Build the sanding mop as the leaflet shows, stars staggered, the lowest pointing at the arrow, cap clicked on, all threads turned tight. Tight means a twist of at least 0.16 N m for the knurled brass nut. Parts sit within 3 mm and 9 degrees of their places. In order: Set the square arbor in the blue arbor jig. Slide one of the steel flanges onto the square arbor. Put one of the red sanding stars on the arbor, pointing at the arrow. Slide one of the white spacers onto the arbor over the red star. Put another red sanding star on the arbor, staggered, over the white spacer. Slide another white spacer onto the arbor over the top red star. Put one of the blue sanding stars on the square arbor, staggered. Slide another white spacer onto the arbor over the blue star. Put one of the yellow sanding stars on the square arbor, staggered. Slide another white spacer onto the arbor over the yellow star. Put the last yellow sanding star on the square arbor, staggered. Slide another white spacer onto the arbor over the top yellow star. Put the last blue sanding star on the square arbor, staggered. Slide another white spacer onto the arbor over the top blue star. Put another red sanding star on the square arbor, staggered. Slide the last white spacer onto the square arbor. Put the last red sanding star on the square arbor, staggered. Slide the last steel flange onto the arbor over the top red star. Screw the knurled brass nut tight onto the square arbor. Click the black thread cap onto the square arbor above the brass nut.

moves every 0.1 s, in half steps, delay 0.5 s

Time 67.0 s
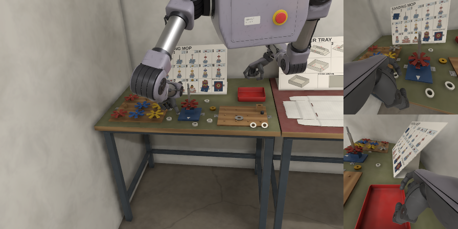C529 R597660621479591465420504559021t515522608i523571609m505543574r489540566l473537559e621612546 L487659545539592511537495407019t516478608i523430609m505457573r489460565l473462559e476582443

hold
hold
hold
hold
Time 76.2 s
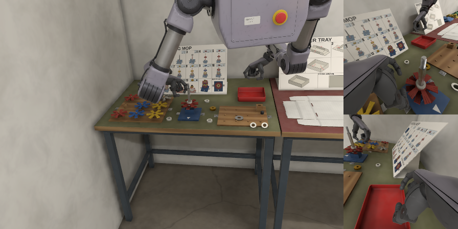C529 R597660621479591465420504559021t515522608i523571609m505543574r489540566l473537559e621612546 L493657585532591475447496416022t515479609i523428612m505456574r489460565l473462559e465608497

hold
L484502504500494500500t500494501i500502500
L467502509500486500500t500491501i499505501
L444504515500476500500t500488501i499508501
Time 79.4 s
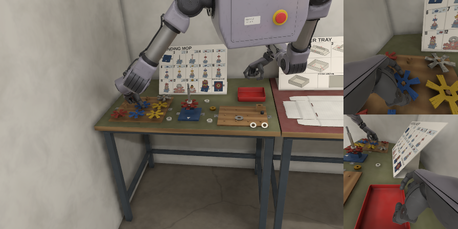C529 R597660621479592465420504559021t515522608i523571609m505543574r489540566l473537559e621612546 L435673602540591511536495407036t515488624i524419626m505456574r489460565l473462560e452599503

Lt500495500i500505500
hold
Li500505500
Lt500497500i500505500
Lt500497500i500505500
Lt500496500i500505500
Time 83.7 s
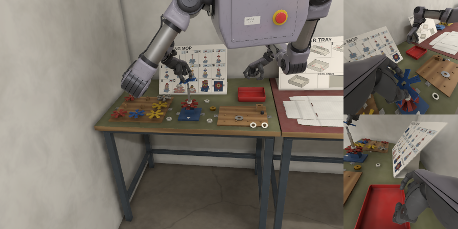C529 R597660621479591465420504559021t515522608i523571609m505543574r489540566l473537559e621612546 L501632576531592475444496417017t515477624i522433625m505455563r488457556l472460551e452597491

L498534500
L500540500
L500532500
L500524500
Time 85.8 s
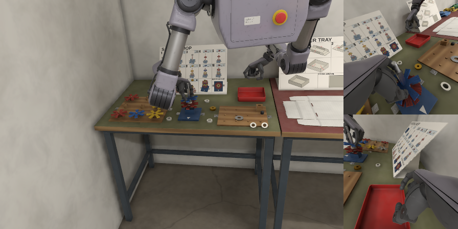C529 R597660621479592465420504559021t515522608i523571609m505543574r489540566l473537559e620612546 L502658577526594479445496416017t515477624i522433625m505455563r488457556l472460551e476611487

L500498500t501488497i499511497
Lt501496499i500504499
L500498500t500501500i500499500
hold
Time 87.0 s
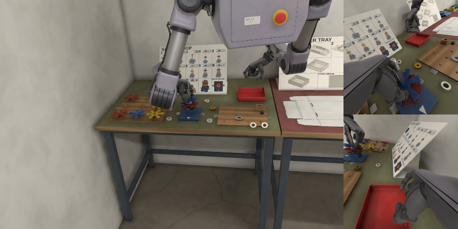C529 R597660621479591465420504559021t515522608i523571609m505543574r489540566l473537559e621612546 L502659577526594479445496416020t515478624i522431625m505455563r488457556l472460551e477611487

L480490517t500497500i500501500r500502504l500501503
Lt500496500
Ll500500501
hold
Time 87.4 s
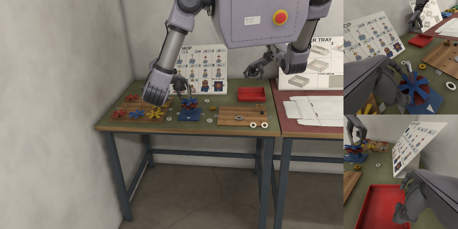C529 R597660621479591465420504559021t515522608i523571609m505543574r489540566l473537559e621612546 L496654582526594479445496416039t515491624i524418626m505456568r488458561l473461555e470609491

hold
Lt499502501i500497501
Lt500509501i501489501
Lt500517500i502482500
Lt501520498i502483498
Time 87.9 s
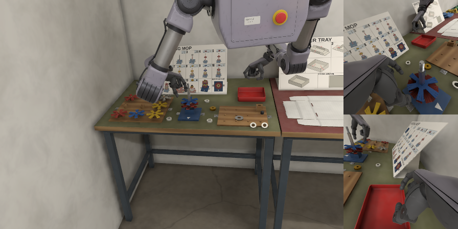C529 R597660621479591465420504559021t515522608i523571609m505543574r489540566l473537559e621612546 L492653585526594479445496416037t515489624i524418626m505456574r489460566l473462559e464607495

Lt500514498i501488498
Lt500507498
hold
hold
L492500501500490500500t500495502i500502501
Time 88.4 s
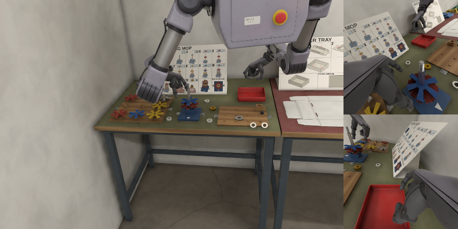C529 R597660621479591465420504559021t515522608i523571609m505543574r489540566l473537559e621612546 L492653585526594479445496416057t515502625i525403626m505456574r489460566l473462559e464607495

L484500500500478500500t500491502i499505501
L471500498500464500500t500489501i499508501
L462500500500450498500t500489500i499510500
L455500499500442498500t500492500i499510500
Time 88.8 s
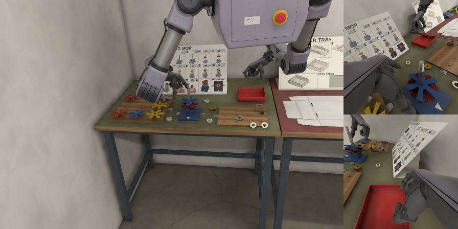C529 R597660621479591465420504559021t515522608i523571609m505543574r489540566l473537559e621612546 L492653585526594479445496416072t515512623i526395624m505456574r489460566l473462559e464607495

L453500499500438498500i499510496
L451500499500436500500t500498496i499510491
L453502499500436500500t500495492i499510487
L454502501502436498500t500492488i499509488
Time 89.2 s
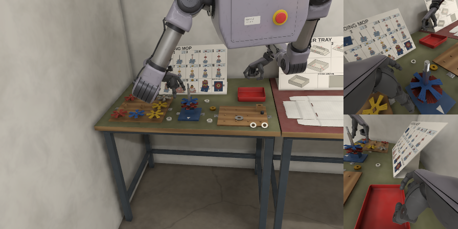C529 R597660621479591465420504559021t515522608i523571609m505543574r489540566l473537559e621612546 L488652585530594484462496408059t515503624i525402626m505456574r489460566l473462559e461604491

L456502501502436498500t500490487i499509493
L453500499502434500500t500490491i500503497
L455500499500434500500t500492495i500503499
L456502501500436500500t500497499i500503500
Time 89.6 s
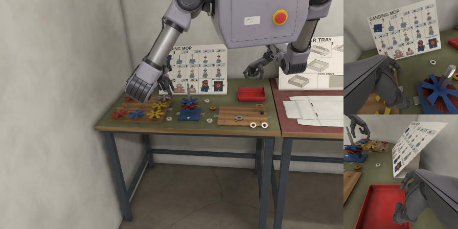C529 R597660621479591465420504559021t515522608i523571609m505543574r489540566l473537559e621612546 L479652586535594497504495400043t515495623i524417619m505456574r489460566l473462559e458599482

L454502501500434500500t500497499
L454502501502434500500t500497500i500502500
L456500501502436500500t500499500
L456502501500436502500i500501500
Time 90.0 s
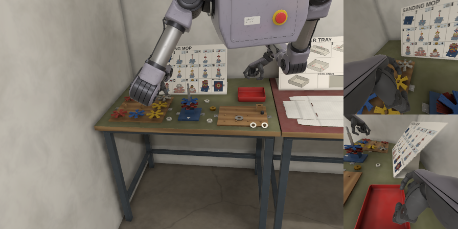C529 R597660621479591465420504559021t515522608i523571609m505543574r489540566l473537559e621612546 L469652586534593514548496412027t515483609i523426610m505456574r489460566l473462559e462600476

L456500503500434502500t500499500i500499500
L458502502500434500500t500499500i500499500
L458500502502434500500
L456500503500434502500
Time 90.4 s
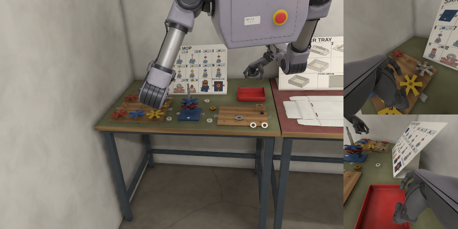C529 R597660621479591465420504559021t515522608i523571609m505543574r489540566l473537559e621612546 L460652587526592529581495442021t515479608i523429610m505456574r489460566l473462559e469604476

L458500502500436502500i500501500
L460502504500438502500
L462502504500442500500
L470500505500454500500
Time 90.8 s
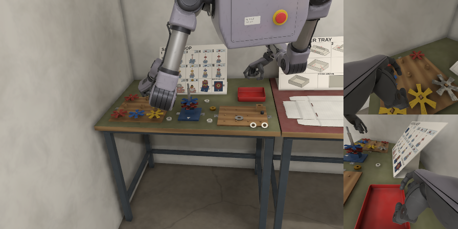C529 R597660621479592465420504559021t515522608i523571609m505543574r489540566l473537559e621612546 L450652588511592538598495483021t516478608i523429610m505456574r489460566l473462559e477610482

L480500503498468500500
L490502500498482500500
hold
hold
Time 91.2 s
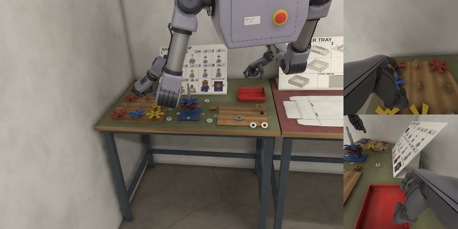C529 R597660621479592465420504559021t515522608i523571609m505543574r489540566l473537559e621612546 L441652588493591540596495527020t516478608i523429610m505456574r489460566l473462559e481614493

hold
B499499500
B495493500
B488482501
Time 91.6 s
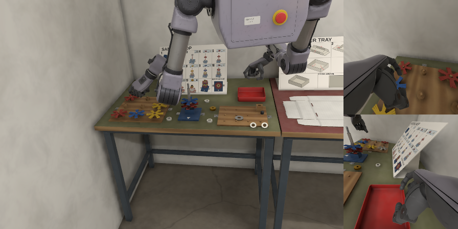C529 R597660621479592465420504559021t515522608i523571609m505543574r489540566l473537559e621612546 L437652589486591538589495545020t516478609i523429610m505456574r489460566l473462559e482615502

B479469501
L508502497500500500500 B472458501
B468452501
B466449501
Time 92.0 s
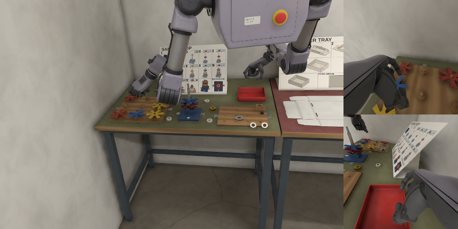C529 R597660621479591465420504559021t515522608i523571609m505543574r489540566l473537559e621612545 L437652589485591538589495545020t516478608i523429610m505456574r489460566l473462559e482615502

B467451501
B471458501
B478468501
L494498503 B486480500
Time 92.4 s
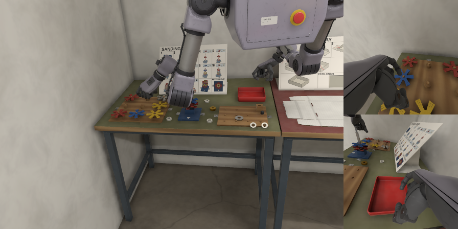C529 R610660612480591465419504559021t515522608i523571609m505543574r489540566l473537559e632612539 L451652580485591538589496545020t516478608i523429610m505456574r489460566l473462559e493615495

hold
hold
hold
hold
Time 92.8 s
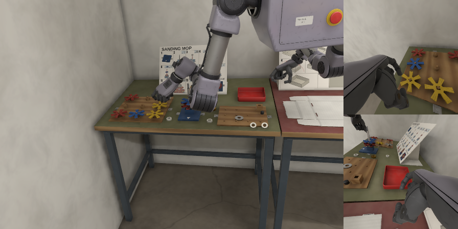C529 R630660600480591465419504559021t515522608i523571609m505543574r489540566l473537559e652612526 L471652567485591538589495546020t516478609i523429610m505456574r489460566l473462559e514615482

hold
hold
hold
L500518500
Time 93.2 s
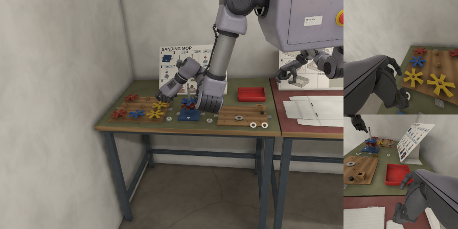C529 R633660598479591465419504559021t515522608i523571609m505543574r489540566l473537559e657612523 L473652566485591538589496546020t516478608i523429610m505456574r489460566l473462559e519615479

L502540500
L502568500
L502584502
L502588502
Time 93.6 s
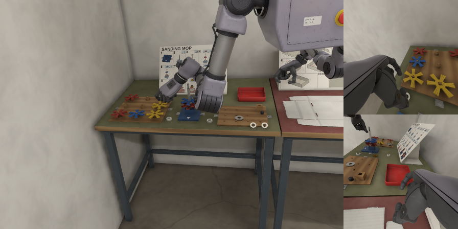C529 R633660598479591465419504559021t515522608i523571609m505543574r489540566l473537559e657612523 L474652565485591538589496546020t516478608i523429610m505456574r489460566l473462559e519615479

L502580500
L502566498
L500556498
L500540500
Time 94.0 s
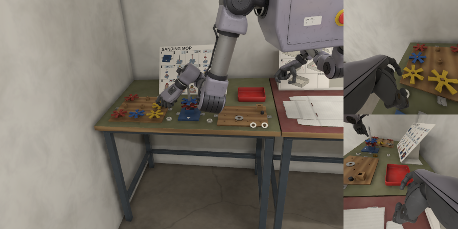C529 R633660598480592465419504559021t515522608i523571609m505543574r489540566l473537559e657612523 L474662566485592538589496546020t516478608i523429610m505456574r489460566l473462559e521616479

L500526500
L500512500
Li500499500
Li500499501
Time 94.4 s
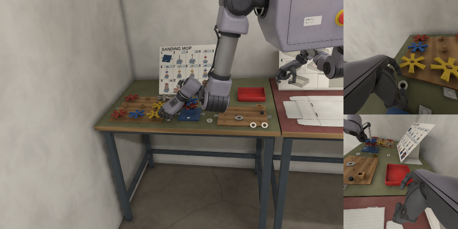C529 R633660598480592465419504559021t515522608i523571609m505543574r489540566l473537559e657612523 L474678566485591538589496546020t515478608i523429610m505456574r489460566l473462559e525617482

hold
Lt500499500i500500501
Lt500495500i500504501
hold
